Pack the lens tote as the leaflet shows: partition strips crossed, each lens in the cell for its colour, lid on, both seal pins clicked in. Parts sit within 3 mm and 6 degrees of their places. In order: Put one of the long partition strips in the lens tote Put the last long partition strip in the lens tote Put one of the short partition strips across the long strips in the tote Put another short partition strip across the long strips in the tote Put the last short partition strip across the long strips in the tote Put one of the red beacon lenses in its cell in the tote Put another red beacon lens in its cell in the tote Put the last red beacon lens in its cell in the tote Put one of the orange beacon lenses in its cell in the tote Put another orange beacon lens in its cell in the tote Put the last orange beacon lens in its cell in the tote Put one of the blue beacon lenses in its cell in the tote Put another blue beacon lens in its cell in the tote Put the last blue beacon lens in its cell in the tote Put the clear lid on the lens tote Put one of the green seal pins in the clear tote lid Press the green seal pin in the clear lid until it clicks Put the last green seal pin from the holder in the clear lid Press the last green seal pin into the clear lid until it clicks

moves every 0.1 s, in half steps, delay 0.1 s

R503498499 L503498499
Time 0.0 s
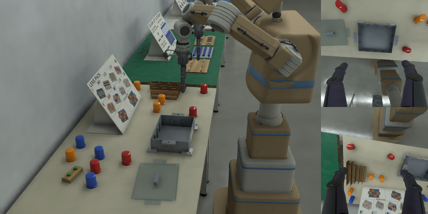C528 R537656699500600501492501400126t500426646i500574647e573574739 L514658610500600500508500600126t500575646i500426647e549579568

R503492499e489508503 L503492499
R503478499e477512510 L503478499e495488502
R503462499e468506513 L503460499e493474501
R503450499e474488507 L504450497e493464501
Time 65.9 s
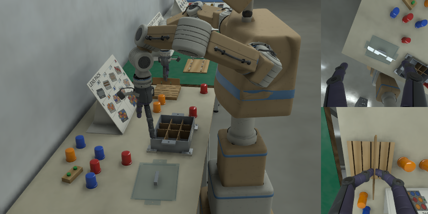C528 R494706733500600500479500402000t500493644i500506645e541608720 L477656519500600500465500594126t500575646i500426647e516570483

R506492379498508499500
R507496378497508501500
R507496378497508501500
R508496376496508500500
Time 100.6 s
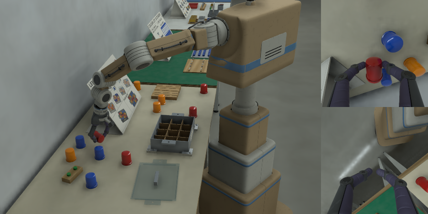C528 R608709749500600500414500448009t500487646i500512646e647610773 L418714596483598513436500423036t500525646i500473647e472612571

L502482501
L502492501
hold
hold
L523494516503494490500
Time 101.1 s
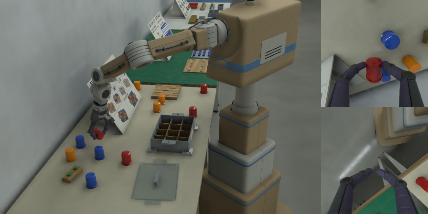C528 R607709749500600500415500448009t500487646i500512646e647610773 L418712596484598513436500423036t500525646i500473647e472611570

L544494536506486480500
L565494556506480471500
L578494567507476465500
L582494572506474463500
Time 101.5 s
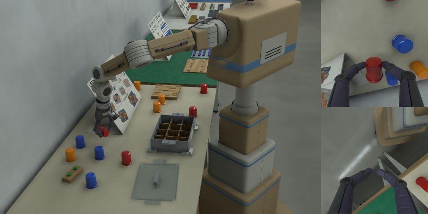C528 R607709749500600500415500448009t500487646i500512646e647610773 L427712604497599516446511417036t500525646i500473647e471611573

L585494571505474460500
L587494572502474458500
L583496570501474460500
L585496571499474459500
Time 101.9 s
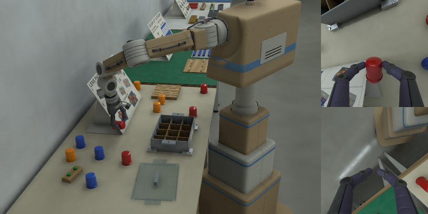C528 R608709749500600500415500448009t500487646i500512646e647610773 L444711619520596519467525409036t500525646i500473647e468613580

L587496570497474458500
L583494570496476460500
L581496569496478460500e492520550
L583496570494478459500e493522553
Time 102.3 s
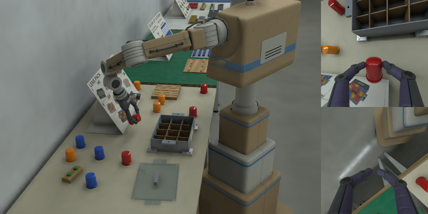C528 R608709749500600500415500448009t500487646i500512646e647610773 L462711634542588523492529405036t500525646i500473647e466617589

L579496568493480461500
L580496567491480461500
L579496566491480461500
L580496567489482460500
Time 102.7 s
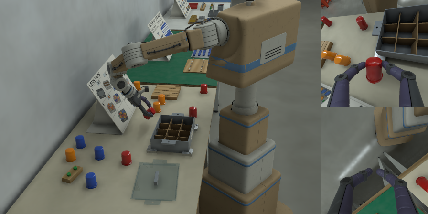C528 R608709749500600500415500448009t500487646i500512646e647610773 L478710648561575525513522403036t500525646i500473647e465623598

L580498567489484460500
L573502563487486464500
L566508555490486468500
L556518545491490473500
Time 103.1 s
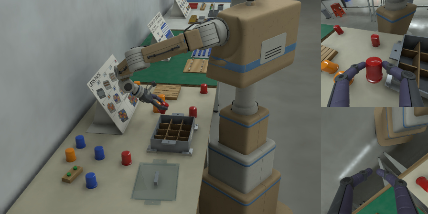C528 R608709749500600500414500448009t500487646i500512646e647610773 L494710661577559527528507404036t500525646i500473647e468632610

L539530529494494481500
L521530516496496491500
L509522505499498497500
L504510497
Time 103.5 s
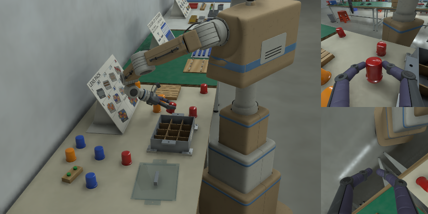C528 R608709749500600499415500448009t500487646i500512646e647610773 L501716667582550528532500405036t500525646i500473647e472638618

hold
L501498498
hold
L503498499
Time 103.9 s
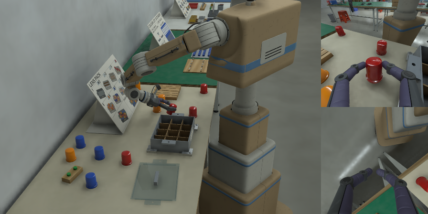C528 R608709749500600499415500448009t500487646i500512646e647610773 L501717667582550528532500405036t500525646i500473647e472639619

L501508498
L500518496
L498518495
L494514495
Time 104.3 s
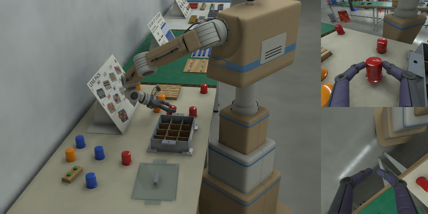C528 R608709749500600499414500448009t500487646i500512646e647610773 L500720667582550528532500405036t500525646i500473647e474640621

L491508495
L491502495
hold
hold
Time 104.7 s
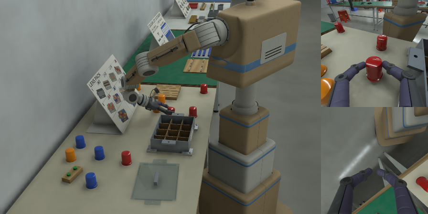C528 R608709749500600499415500448009t500487646i500512646e647610773 L498722666582550528532500405036t500525646i500473647e475641624

hold
Lt500498500i500503500
Lt500499500i500501500
Lt500502500i500498500
Lt500504500i500496500
Lt500507500i500494500
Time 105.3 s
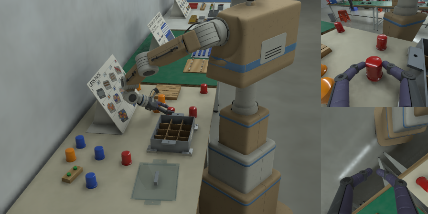C528 R608709749500600499415500448009t500487646i500512646e647610773 L498722666582550528532500405040t500527646i500471647e475641624

Li500496500
Li500499500
hold
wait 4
L504496497498498504500
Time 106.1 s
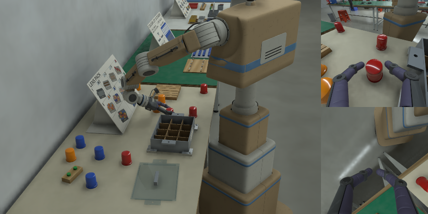C528 R608709749500600499415500448009t500487646i500512646e647610773 L498722666582550528532500405048t500533646i500468647e475641624

L504492497495498513500
L505488496492500525500
L505484496489502535500e472470436
L504482497486502540500
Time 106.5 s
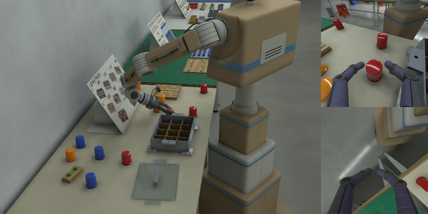C528 R608709749500600499415500448009t500487646i500512646e647610773 L499721666575561526533500405048t500533646i500468647e471637613

L502480501486500540500
L504482502487500538500
L504482502486500540500
L504484500486500540500
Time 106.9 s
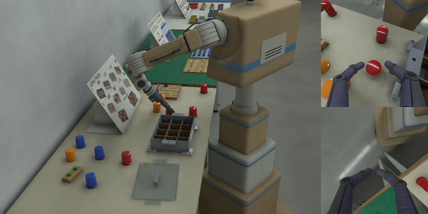C528 R608709749500600499415500448009t500487646i500512646e647610773 L499718666555581519532500405048t500533646i500468647e468632607

L504484500486500540500
L504484500488500541500
L504486500486500540500
L504486500487500538500e503484560
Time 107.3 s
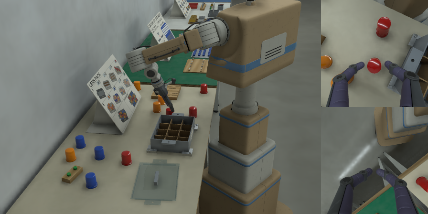C528 R608709749500600499415500448009t500487646i500512646e647610773 L498716666530595511533500406048t500533646i500468647e467630612

L504486500489502535500e504480565
L504488500489500530500e506478566
L503492499490500524500e509480561
L503494499493500517500e509482548
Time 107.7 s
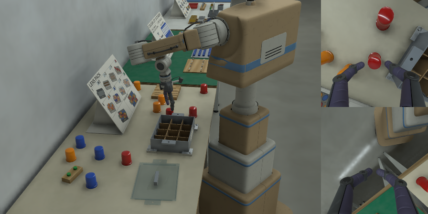C528 R608709749500600499415500448009t500487646i500512646e647610773 L498714666507600503533500406048t500533646i500468647e468625624

L501494498496500512500
hold
hold
hold
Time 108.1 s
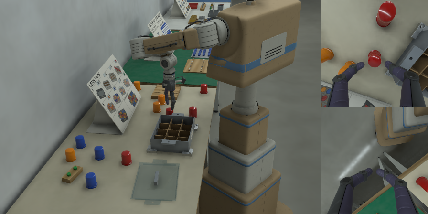C528 R608709749500600499415500448009t500487646i500512646e647610773 L498714666500600500533500406048t500533646i500468647e469624627

hold
hold
L500498496
hold
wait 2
